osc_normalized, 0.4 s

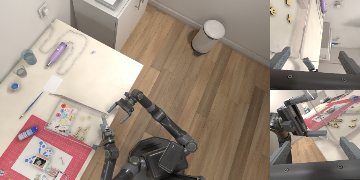R 431 298 805, -48 87 -7, 82 42 -39, 110. L 417 386 832, 97 1 -25, 25 -14 96, 109. Camera 192 449 2116, 27 -24 -93, -30 -94 15

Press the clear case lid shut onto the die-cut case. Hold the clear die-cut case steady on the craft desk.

[-0.058, 0.035, -0.151, -0.068, -0.131, 0.069, -1.00, 0.000, 0.000, 0.000, 0.000, 0.000, 0.000, -1.00]
